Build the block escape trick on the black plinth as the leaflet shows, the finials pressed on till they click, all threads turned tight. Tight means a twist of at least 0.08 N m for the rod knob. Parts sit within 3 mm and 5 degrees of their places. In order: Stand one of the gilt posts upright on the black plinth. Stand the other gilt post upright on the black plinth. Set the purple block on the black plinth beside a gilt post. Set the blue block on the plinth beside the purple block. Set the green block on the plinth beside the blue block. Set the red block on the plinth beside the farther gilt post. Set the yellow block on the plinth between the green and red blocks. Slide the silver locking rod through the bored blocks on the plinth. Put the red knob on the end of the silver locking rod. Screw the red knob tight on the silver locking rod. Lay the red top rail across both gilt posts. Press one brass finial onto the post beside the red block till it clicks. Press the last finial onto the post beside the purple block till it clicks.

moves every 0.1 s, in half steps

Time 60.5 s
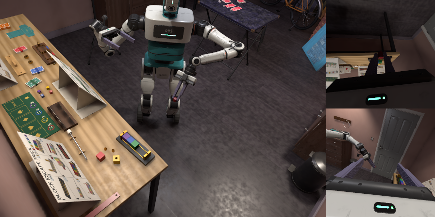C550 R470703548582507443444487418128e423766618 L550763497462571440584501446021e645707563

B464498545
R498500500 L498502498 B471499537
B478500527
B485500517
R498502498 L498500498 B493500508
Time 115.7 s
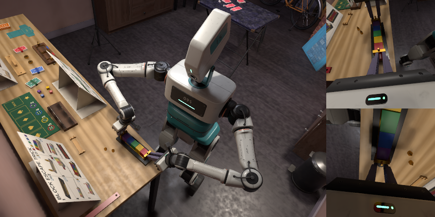C550 R465788441480596518434500425023e443712495 L511782403445569548566501575014e616721344

L523496525
L506490506
L473490471
L454496448
L465508463
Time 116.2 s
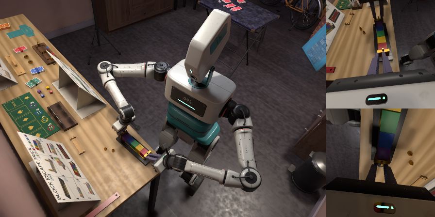C550 R465788442481596518433501425023e443713495 L507781398447569548567500574013e614720344

L488516488
L514512513
L529502529
L539504541
L546510550
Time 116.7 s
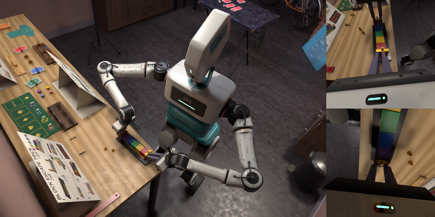C550 R465788441480596518434500425023e443713495 L511781402445569547566501575013e616720344

L531504535
L513494517
hold
hold
hold
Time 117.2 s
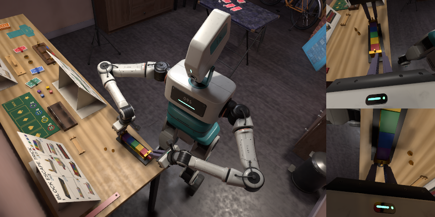C550 R465788442480596518433500426023e443713495 L514780405447569548567500574013e617720344

L487498483510500488517
L475494471523500479500e466504501
L477496475527500477500e462508503
L487500485525500479500
L494500494517500487500
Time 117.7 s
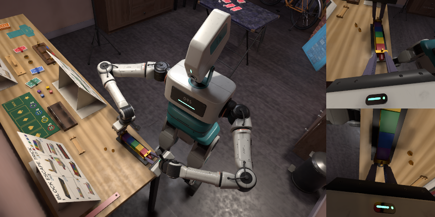C550 R465788441480596518433500426023e443713495 L509780400459567562565473572030e610722344

hold
hold
L500500500
hold
R500498500500498500500
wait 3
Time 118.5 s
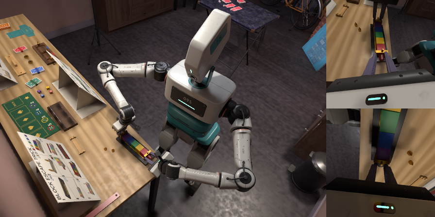C550 R465788441480596518433500425023e443713495 L509780400459567562564472571030e609722344

L492504492475498519483
L487506483457498538500
L492498492469500529500
L498498498
hold
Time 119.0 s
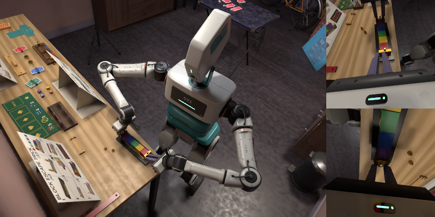C550 R465788441480596518433500425023e443713495 L507780398446570547566501575013e614719343

L498502500
L498510498
L500518500
L513514515
L527506529
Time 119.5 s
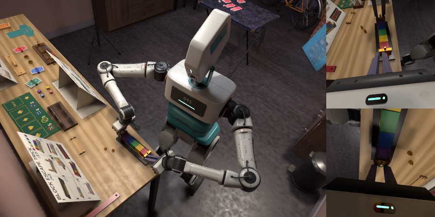C550 R465788441480596518434500425023e443713495 L507782398445569547566501575011e614720344

R502500500 L538506543
L540508548
L523498527
L508492510
L475490475
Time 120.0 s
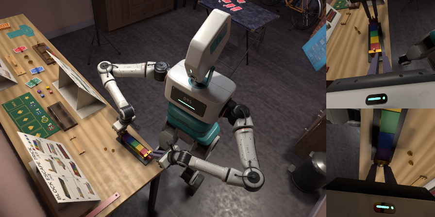C550 R465788442480596518434500425023e443713495 L513781405446570547566501575013e617719343

L452496448e470502501
L463508461e476504501
L490516488
L514512513
L529506529
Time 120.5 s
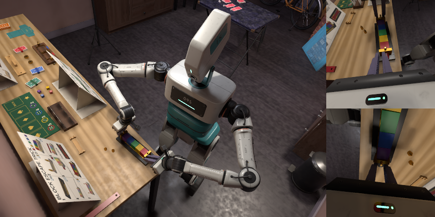C550 R465788441480596518434500425023e443713495 L507782398445569547566501575011e613719343

L540506544
L548510552
L537506541
L510496512
L479496477
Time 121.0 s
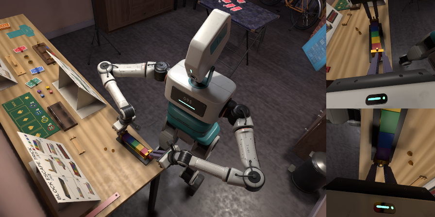C550 R465788441480596518434500425023e443713495 L513781405445569547566501575013e617718343

L454498450
L465508463
L488516490
L512510512
L529504529e514490499
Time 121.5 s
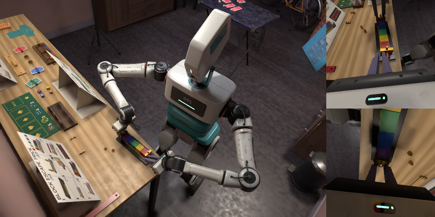C550 R465788441480596518434500425023e443713495 L507782398446569547566501575011e614720344

L540504544e514488499
L546506552e514492499
L535502541
L511496514
L481494479
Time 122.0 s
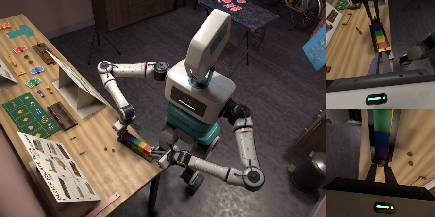C550 R465788441480596518435500424024e443713495 L513781404446570547566501575013e617717343

L456498452
L465508463
L488516490
L514510513
L527504529
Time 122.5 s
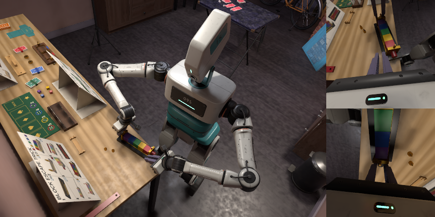C550 R465788441480596518435501424024e443713495 L508783399447570548567500575013e613719343

L533500535
L531498533
L521492523
L513486515
L508488512
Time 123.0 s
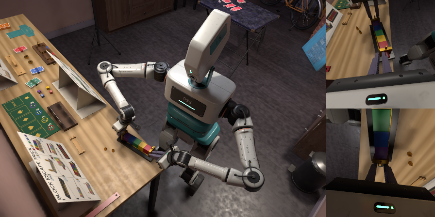C550 R465788441480596518435500424025e443713495 L513781404446570547566501575012e617718343

hold
hold
hold
hold
L487500483510500490517
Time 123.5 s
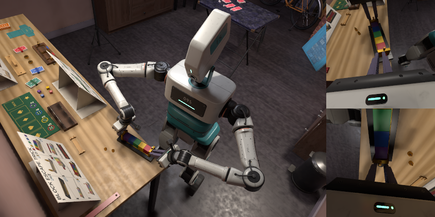C550 R465788442480596518434500425024e443713495 L514780405446570548566500575013e617717343

L475496471523500479500
R500500498500502500500 L477496475529500475500e464512503
R500500500 L487498485527500479500
L494500494514500489500
L498500498504500496500
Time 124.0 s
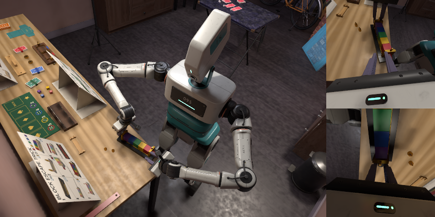C550 R465788442480596518434500425024e443713495 L509780400459567562564473572030e609721344

hold
hold
L500500500
hold
hold
L523514525498484500500
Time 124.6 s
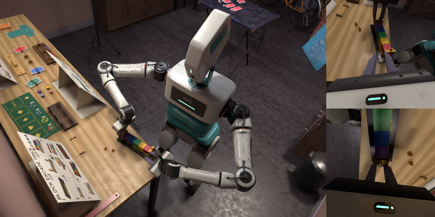C550 R465788442480596518434501425024e443713495 L509781401458567561563473573030e609721344

L542524548498470500500
R500498500 L535520539502478500500
L515520519502492500500
L504520504
L502514504
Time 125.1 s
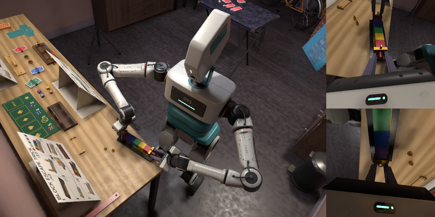C550 R465788441480596518434501425024e443713495 L516786408450567555553473581030e616720343

L500508502
hold
hold
hold
L500500500500500500471
hold
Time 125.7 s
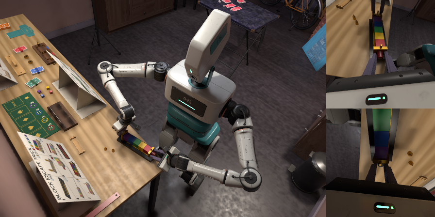C550 R465788441480596518434500425024e443713495 L516787408451567555553473580030e616720344

hold
hold
hold
hold
L500500500492500506500
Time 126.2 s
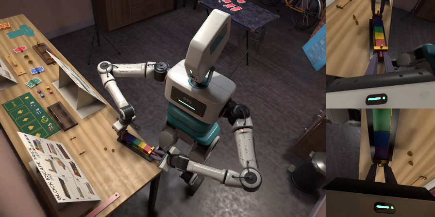C550 R465788441480596518434500425024e443713495 L515787408450567555553474581021e616720344

L500502498478500513500e494466496
L502502498469500519500
L502500500467502523500
L502502502465502523500e522540505
L500500500463502525500e531576515
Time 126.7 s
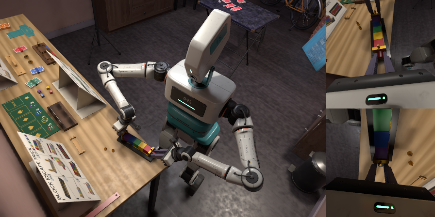C550 R465788441479596518434500424025e443713495 L516787408437570534555509583021e617719343

L498498498473500519500
hold
L500500498496500502500
hold
hold
hold
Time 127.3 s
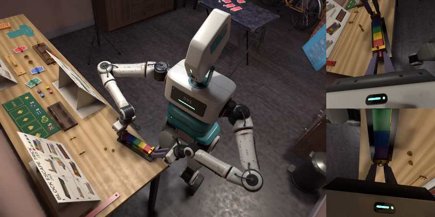C550 R465788441480596518434500425024e443713495 L515787408433568528554519582020e620726345

hold
R500500500500504498500
hold
hold
L502502500494500506500
L502500500488500508500
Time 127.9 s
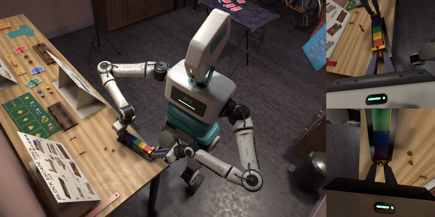C550 R465788441480596518434500425024e443713495 L515787408431568526554523581021e621727345

L502498500490500506500
L500500498
hold
hold
L502500500494500504500
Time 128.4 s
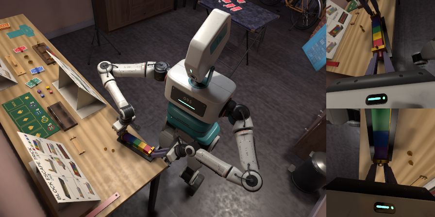C550 R465788441480596518433500425024e443713495 L515787408430567524553526580021e621729346

R500498500 L502500500490500506500
L500498500492500506500
L500500498
hold
hold
L498500494500504500500
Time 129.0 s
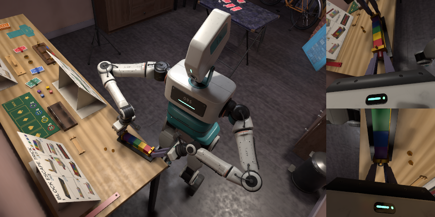C550 R465788441480596518433500425024e443713495 L515787408428566522552531579021e622731347

L494500490500506500500
L492500488498508500500
L489502484498508500500
L487504480498508500500
L483504475496506500500
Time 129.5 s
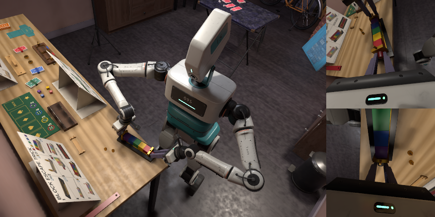C550 R465788442480596518433500426024e443712495 L514786407430565529559530575021e621726345

L481504471496504500500
L481504473496506500500
L485504477496506500500
R500500498500500500500 L483504475496504500500
L487504480
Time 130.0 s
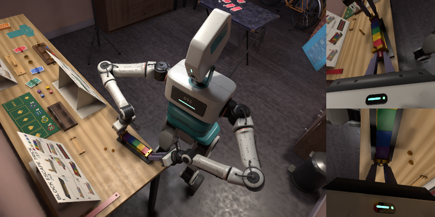C550 R465788442480596518433500426023e443713495 L512786403433566534564530571021e618718343

hold
hold
hold
L494504490496494500500
L498504494496492500500
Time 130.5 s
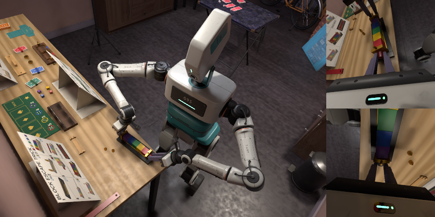C550 R465788441480596518433500425023e443713495 L511786403432566532564530571021e618718343

L500504496498492502500
L504504500498492502500
L506504502498492500500
L508504506
L508506504
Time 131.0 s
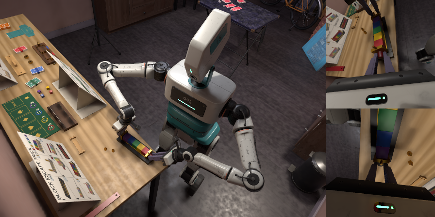C550 R465788441480596518434500425023e443712495 L512786403430566528559532574021e620724344

L508506504502498498500
hold
hold
hold
L504500500498500500510
L504500500498500500507
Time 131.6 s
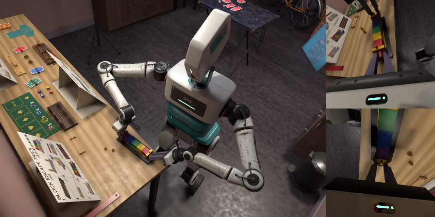C550 R465788441480596518434500425023e443712495 L512787403430566528559531575021e621725345

hold
hold
hold
hold
hold
hold
